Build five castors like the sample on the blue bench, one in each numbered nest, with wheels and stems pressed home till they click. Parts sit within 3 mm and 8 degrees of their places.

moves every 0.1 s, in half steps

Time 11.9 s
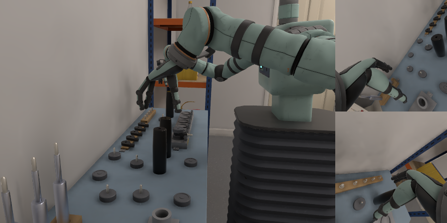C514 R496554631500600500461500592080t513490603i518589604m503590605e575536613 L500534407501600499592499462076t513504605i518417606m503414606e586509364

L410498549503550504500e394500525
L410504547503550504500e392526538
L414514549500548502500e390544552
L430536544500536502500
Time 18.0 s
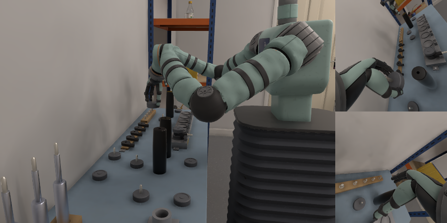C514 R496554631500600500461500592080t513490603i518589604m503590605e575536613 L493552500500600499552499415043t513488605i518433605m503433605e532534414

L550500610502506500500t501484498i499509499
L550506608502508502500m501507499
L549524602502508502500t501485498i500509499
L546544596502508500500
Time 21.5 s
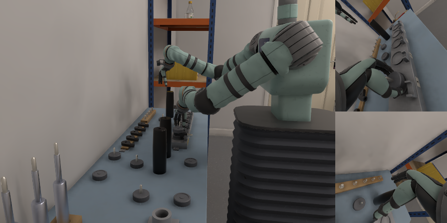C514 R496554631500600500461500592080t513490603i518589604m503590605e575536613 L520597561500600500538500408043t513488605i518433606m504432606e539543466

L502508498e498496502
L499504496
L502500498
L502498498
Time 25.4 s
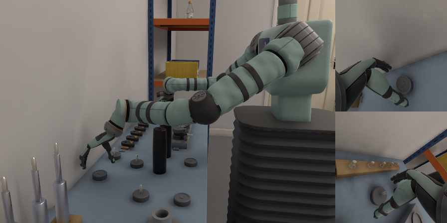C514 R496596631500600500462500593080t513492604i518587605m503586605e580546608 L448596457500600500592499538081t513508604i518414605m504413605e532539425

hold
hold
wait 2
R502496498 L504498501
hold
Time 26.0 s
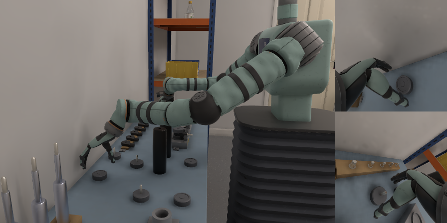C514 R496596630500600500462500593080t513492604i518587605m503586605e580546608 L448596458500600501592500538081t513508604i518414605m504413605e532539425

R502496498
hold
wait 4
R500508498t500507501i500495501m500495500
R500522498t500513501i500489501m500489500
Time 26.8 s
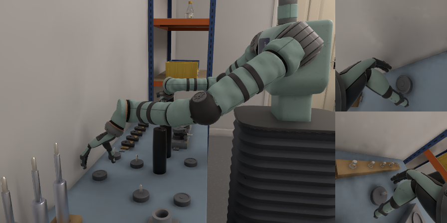C514 R496597630500600500462500593079t513493604i518585605m503585605e580546608 L448596458500600501592500538081t513508604i518414605m504413605e532539425

R500532498t500513500i500489500m500489500
R500538498t500509499i500491499m500488500
R500530498500498502500t500509499i500492499m500488500
R502516498t500506500i500491500m500495500
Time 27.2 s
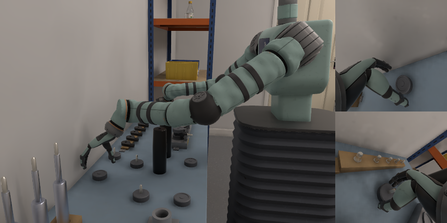C514 R495605630500600500462500592050t513508604i518572605m504570606e579548606 L448596458500600501592500538081t513508604i518414605m504413605e532539425

Rt500506500i500495500m500495500
Rt500506500i500497500m500497499
Rt501521496i500488498m500492498
R502496500t503535490i499478495m500487497
R504490497t503538487i499477494m500486496
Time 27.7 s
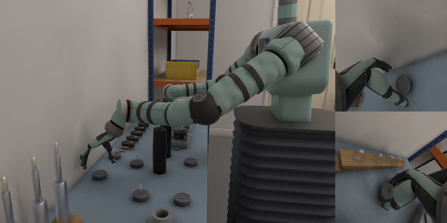C514 R495606630500600500462500592042t513512604i518566605m503568605e579548605 L448596458500600501592500538081t513508604i518414605m504413605e532539425

R505478495t503535489m501485496
R514460488t502529492i500481496m501486497
R527446476t501523495i500485497m501490498e524500515
R543438462t500517497i499489499m500492499e536506515
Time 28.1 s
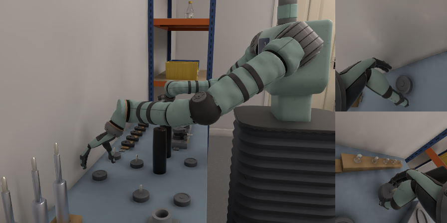C514 R498598627499600500462500592042t513512604i518566605m503568605e583548608 L448596458500600501592500538081t513508604i518414605m504413605e532539425

R559436447t500512498i499492499m500493499e548516507
R572452435t500509499i499494499m500495499e552526497
R579472428t500507499i500496499e555532486
R577486428t500509499e550534479
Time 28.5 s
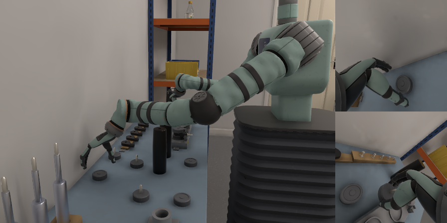C514 R513588614499600500461499592043t513511604i518566605m503567605e596553608 L448596458500600501592500538081t513508604i518414605m504413605e532539425

R568494438t500514498i500493499m501494499e543532476
R550498453t501521497i499488499m501491499e529524478
R534500469t501525495i499486498m500490498
R518500483t501524495
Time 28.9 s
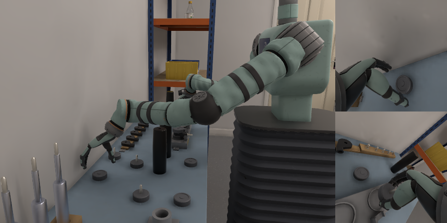C514 R524588604499600500461500592042t513512604i518566605m503567606e605559604 L448596458500600501592500538081t513508604i518414605m504413605e532539425

Rt501522496i500487498
R502496498500500498500t501519497i500489499m501491498
R502496500t501518497i500490499m501492498
Rt501516498i499492499
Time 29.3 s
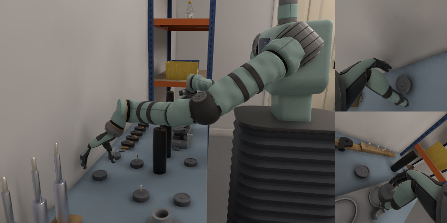C514 R525588604500600500462500592042t513511604i518566605m503567606e605559603 L448596458500600501592500538081t513508604i518414605m504413605e532539426

Rt500514498i499493499m500493499
Rt500513498
hold
R500500498t501515498
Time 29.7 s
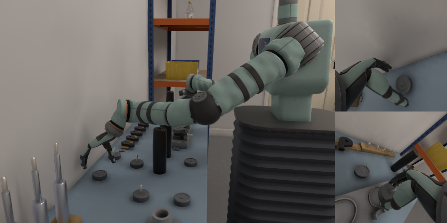C514 R525588604500600500462500592043t513511604i517566605m503567606e605559603 L448596458500600501592500538081t513508604i518414605m504413605e532539425

R498516498
R498530498t501517497i500491498m501493498
R500530500
R500522500i500491499
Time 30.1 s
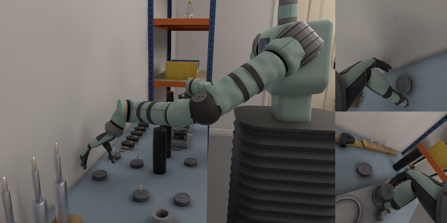C514 R524594603501600500462500592043t513511604i518566605m503567606e605559604 L448596458500600501592500538081t513508604i518414605m504413605e532539425

R502516500t501518497m500492498
R502512498i499490499
R502508498t501519497
R502504500t501518497
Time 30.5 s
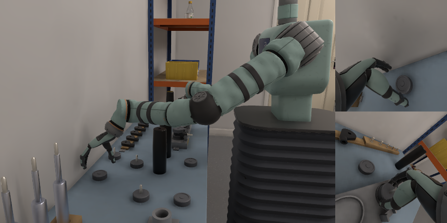C514 R524598603500600500462500592042t513511604i518566605m503567605e605559604 L448596458500600501592500538081t513508604i518414605m504413605e532539425

R502500500
hold
hold
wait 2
R502498498t500509499i500495499m500496499
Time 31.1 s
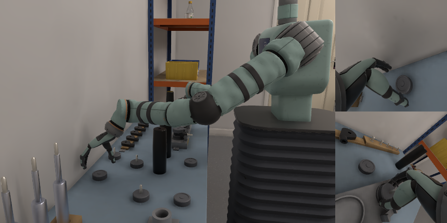C514 R524598603500600500462500592043t513511604i518566605m503567605e605559604 L448596458500600501592500538081t513508604i518414605m504413605e532539425

R502500498t500499500i500499500m500499500
R502498500i500501500m500501500
R502494500t500499500i500502500m500502500
R502488498t500498500i500502500m500502500e495496505
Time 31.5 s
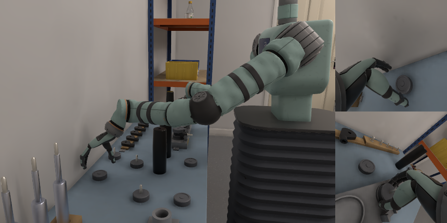C514 R524598603500600500462500592047t513509604i518568605m503569605e605559604 L448596458500600501592500538081t513508604i518414605m504413605e532539425

R502482498t500498500i500503500m500503500
R495472497500498500500t500492500i500508500m500508500
R486464490500492500500t500489500i500511500m500511500
R466466477500476500500t500491500
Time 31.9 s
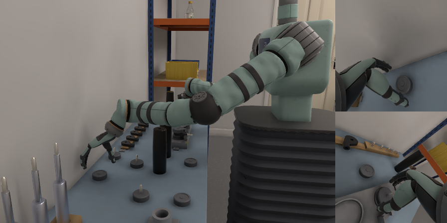C514 R522592602500600500457500590065t513500605i518578605m503578606e604558604 L448596458500600501592500538081t513508604i518414605m504413605e532539425

R444472461500460500500
R424482450500448500500t500499500m501501500
R413492444500442502500
R411494442498438502500e433462512
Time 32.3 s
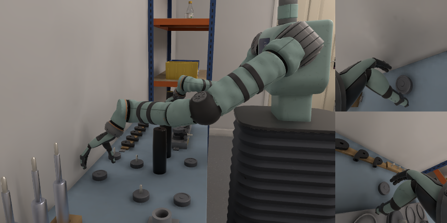C514 R504590591501600501425500566070t513498605i518580605m504581605e592553607 L448596458500600501592500538081t513508604i518414605m504413605e532539425

R411496442498438500500e432462506
R413496442498438502500
R411498440498438502500
R406504439498434502500
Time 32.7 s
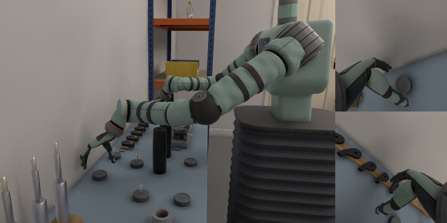C514 R484590577501600501403501524070t513498605i518580605m504581605e576546605 L448596458500600501592500538081t513508604i518414605m504413605e532539425

R404510437498432502500
R411512442498438502500
R426510452498448502500
R449506465499462504500
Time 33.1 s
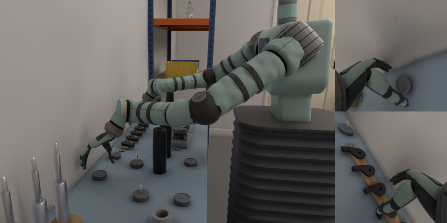C514 R466593566501600501402501481070t513498605i518580605m504581605e559539595 L448596458500600501592500538081t513508604i518414605m504413605e532539425

R469502478499476504500
R486500490
hold
hold
R504498501500500500500
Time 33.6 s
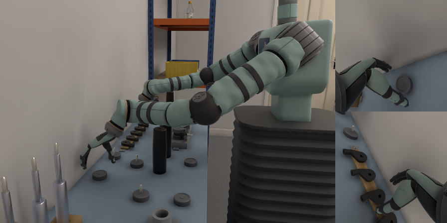C514 R463594564500600500404500474070t513498605i518580605m504581605e555538591 L448596458500600501592500538081t513508604i518414605m504413605e532539425

hold
R502496500
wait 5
R504498499
hold
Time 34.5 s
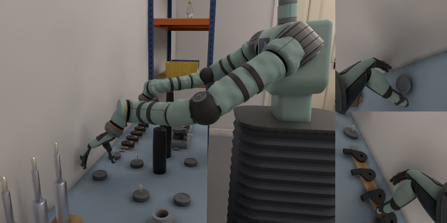C514 R463594564500600500404500474070t513498605i518580605m504581605e555538591 L448596458500600501592500538081t513508604i518414605m504413605e532539425

hold
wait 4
R504508499t500505500i500494500m500495500
R504522499t500511500i500489500m500489500
R504534499t500512500i500488500m500488500
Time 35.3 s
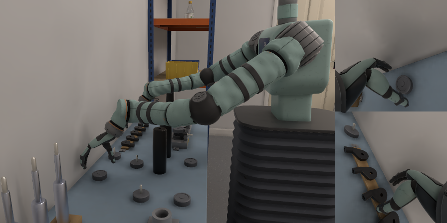C514 R463597564500600500404500474060t513503605i518574605m504576606e555539590 L448596458500600501592500538081t513508604i518414605m504413605e532539425

R504538497500498500500t500511500i500488500m500488500
R504530497t500511500i500489500m500488500
R504516497t500510500i500495500m500494500
Rt500503500i500496500m500495500
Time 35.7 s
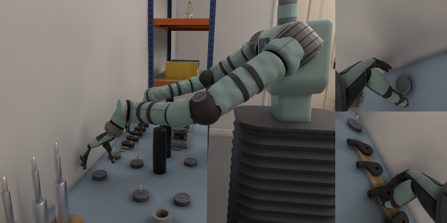C514 R463604563500600500404500473036t513514605i518562605m504563606e555541586 L448596458500600501592500538081t513508604i518414605m504413605e532539425

Rt501512497i500491498m500495498
Rt502526492i499481494m500490496
Rt504538485i499475491m500486495
R502492500
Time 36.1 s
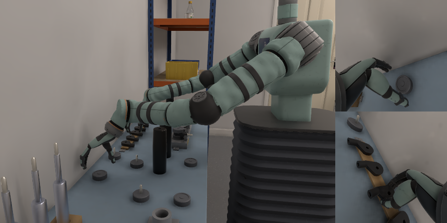C514 R463604564500600500404500473032t513516604i517560605m503561605e555541586 L448596458500600501592500538081t513508604i518414605m504413605e532539425

R502484500t504538485i500474491m500485496
R504470499t503536486i500475492
R508456499t503532489i498478493m501487496
R524442497t503526492i494484495m501490497
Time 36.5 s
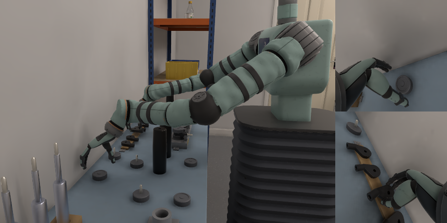C514 R464599563500600500404500473031t511516604i522559605m503561605e556540589 L448596458500600501592500538081t513508604i518414605m504413605e532539425

R542432496t504518496i495488497m501493498
R562430495t503514497i497491498m500494498
R578434493t503510499i498493499m501496499
R590450491t501508499i499495499m501497499
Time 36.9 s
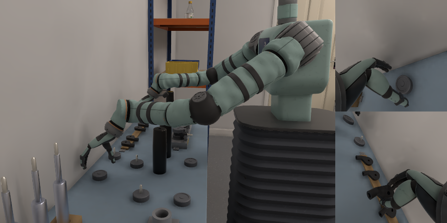C514 R476584562499600501404499473033t513514605i518560606m503561605e565539602 L448596458500600501592500538081t513508604i518414605m504413605e532539425

R598468490t501511498i499494498
R607484489t501517497i499490498m501495499
R613494488t501524494i499485496m500492498
R606498489t502531491i499480494m500489497
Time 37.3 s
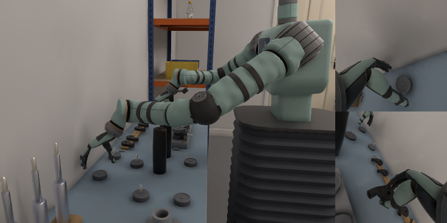C514 R499580560499600500404499473033t514515605i518560605m503561606e580539613 L448596458500600501592500538081t513508604i518414605m504413605e532539425

R591498489
R565498491t502528491i499482494
R542498494t502525493i499483495m501491497
R520498497t501522494i499486496m501492497
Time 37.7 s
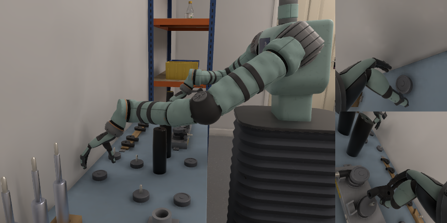C514 R514580559499600500404499473032t513515604i518560605m503560606e589540618 L448596458500600501592500538081t513508604i518414605m504413605e532539426

Rt501519496i499487497m501493498
R502498500t500517496i499489497m501494498
Rt500515497i499490497m501495498
Rt500514497
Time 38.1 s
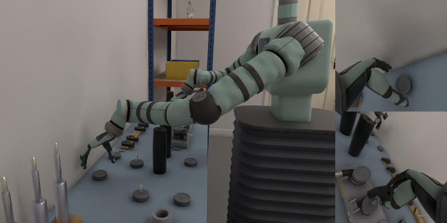C514 R515580559500600500404500473033t513514604i518560605m503561605e590539618 L448596458500600501592500538081t513508604i518414605m504413605e532539426

Rt501518496i499489497m501494498
Rt502525494i499485496m501492498
Rt503530491i498482494m501490497
Rt503531490i498481494m501489497
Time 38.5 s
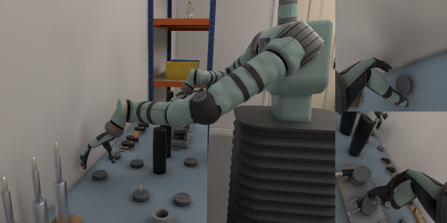C514 R515580559500600500404500473032t513515604i518560605m503561605e590539618 L448596458500600501592500538081t513508604i518414605m504413605e532539426

hold
R506500499t502529491
R518516501t502527492i500482495m501490497
R529532504t502525493i500484495m501491497
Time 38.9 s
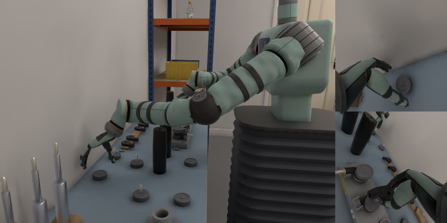C514 R517583559500600500404500473032t513515604i518560605m504561605e591540618 L448596458500600501592500538081t513508604i518414605m504413605e532539426

R522532501t501522495i500486497m501492498
R510522499t501519496i499487497
R502518500t501518496i499488497m500493498
R502522500t501516497i499489497m500494498
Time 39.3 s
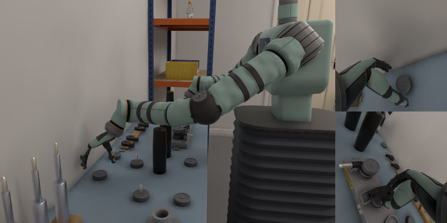C514 R519589560500600500404500473033t513515604i518560605m503561606e595543617 L448596458500600501592500538081t513508604i518414605m504413605e532539426

R502528498i499490497
R502530498t501520496i499488497m501493498 L502496500
R502520500t502524494i499486496m501492498
Rt502527492i499484495m501491497
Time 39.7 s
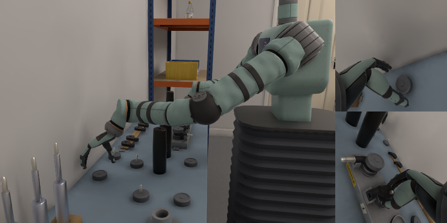C514 R519595559500600500404500473033t512514604i518560605m504561605e596545615 L448596458500600501592500538081t513508604i518414605m504413605e532539426

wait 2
Rt502526493
hold
Rt501513498i499492498m500495499 L502504500t500492501i500508501m500507501
R502500500t500501500i500500501m500500501 L502516502t500486501i500513501m500512501
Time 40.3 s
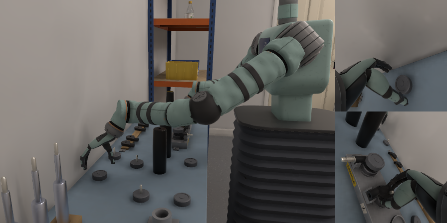C514 R519595559500600500404500473033t512514604i518560605m503561605e596545615 L448597458500600501592500538074t513504604i518419605m504417605e532539426

Rt500499500i500501500m500501500 L501528504t500487500i500513500m500513500
R502498500t500499500i500501500m500502500 L500538502498500500500t500489500i500511500m500511500
R502494500t500499499i500502499m500502499 L502534502t500489500i500511500m500512500
R502486500t500498500i500503500m500503500 L502522500t500488500i500511500m500512500
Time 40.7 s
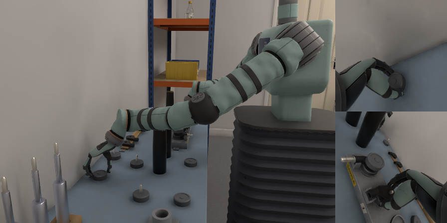C514 R519594560500600500404500473038t512512604i518562605m503564605e596545616 L448605458500600500592500538045t513490605i518433606m504432606e532540431

R492476503t500493500i500509500m500508500 L502510500t500490499i500505499m500502499
R475468510t500489500i500514500m500513500 Lt502475495i499513498m500504499
R450472519t500487500i500515500m500514500 Lt504461488i499522495m500510497
R424484531t500491500 Lt504461486i499525493m500513497
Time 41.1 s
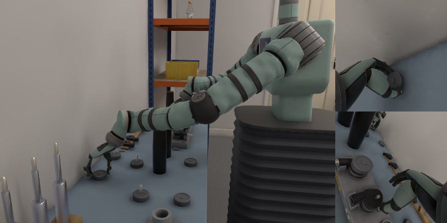C514 R511589563500600500404500473065t512500604i518578605m503577606e591542616 L448606459500600500592500538042t513487604i519433605m503432605e532540432

R405490540 L502500498t504460485i499527492m501515496
R397494543 L502492498500502500500m501516496
R395498543t501500500m500501500 L509476507500510500500i498527492
R395502545 L520454523502520500500e501494464
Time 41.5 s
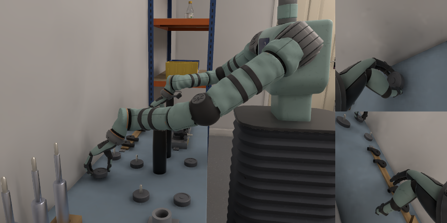C514 R487590573501600500404501473070t513497604i518580605m503580606e577538613 L449603460500600500594500533042t512487605i520434605m503432605e532541429

R401508544 L532436538502534500500
R407514542 L540424553500548500500t505462486m501515496
R424516533 L545418562500558500500t504463487i498525493
R449512521 L550412570500564498500t504464487m501514496
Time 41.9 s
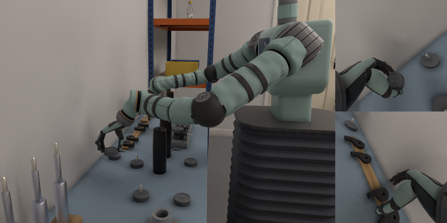C514 R468593581501600499404501473070t513498604i518580605m503580606e562536602 L457587473499600500600501496042t513487605i519434605m503432605e533538419

R473506512 L553412573500566498500t504465488i498524494m500514497
R493500505502502502500 L553418573502564498500
R500498500 L555428577502564498500
L560444584502566498500
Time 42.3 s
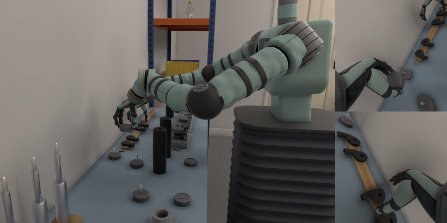C514 R466594582500600500404500473070t513498604i518580605m503580606e559535599 L469571490499600500586500449042t513487605i519434605m503432605e531532416

L563464590500564498500
L564482592500558500500t503466489i498523494m501513497
L566492594502548500500
R504496499 L571494599502536498500
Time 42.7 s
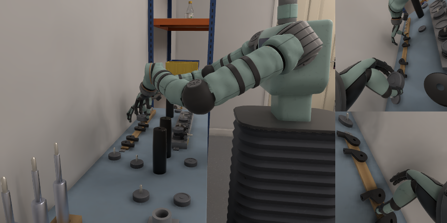C514 R465594582500600500404500473070t513498604i518580605m503580606e559535599 L483568511500600500559500419042t513487605i519434605m503432605e528531423

R504496499 L571496599502522498500
L568500593
L568506593
L568514595
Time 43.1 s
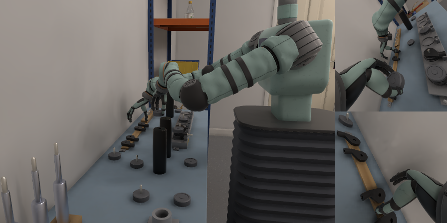C514 R466594582500600500404500473070t513498604i518580605m503580606e559535599 L497569532500600500554500416042t513487605i519434605m503432605e527533439

L568522593
L565526590
L560526584500500502500
L558526579
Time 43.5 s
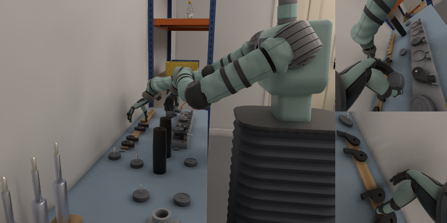C514 R466594582500600500404500473070t513498604i518580605m503580606e559535599 L511576553500600499554499416042t513487605i519434605m503432605e531536458

L547520562
L532512540
L517506520
hold
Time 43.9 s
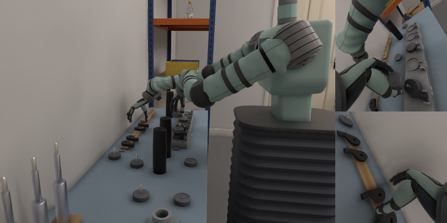C514 R466594582500600500404500473070t513498604i518580605m503580606e559535599 L517579561500600500554500416042t513487605i519434605m503432605e535537467

hold
hold
hold
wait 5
R501494496 L501496496
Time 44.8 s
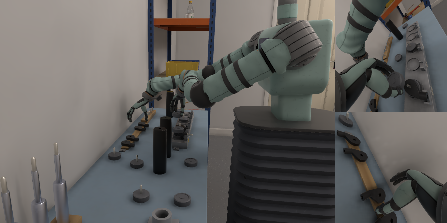C514 R466594582500600500404500473070t513498604i518580605m503580606e559535599 L517579561500600500554500416042t513487605i519434605m503432605e535538467

hold
hold
R502496498
hold
R502496498
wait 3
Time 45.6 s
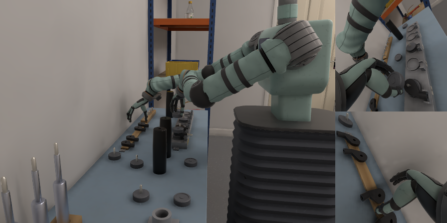C514 R465594582500600500404500473070t513498604i518580605m503580606e559535599 L516579561500600500554500416042t513487605i519434605m503432605e535538467

L516516496
L525536494
L518534497
L508524497t502466489i498524494m502513497
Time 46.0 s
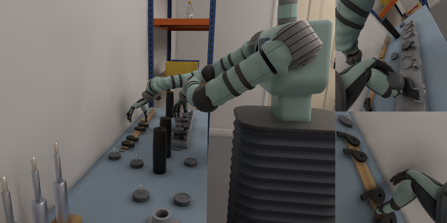C514 R465594582500600500404500473070t513498604i518580605m503580606e559535599 L520586561500600500554500416042t513487605i519434605m503432605e538541467

L502520498
L502520498
L502522498
L502522498t503465488e500500502
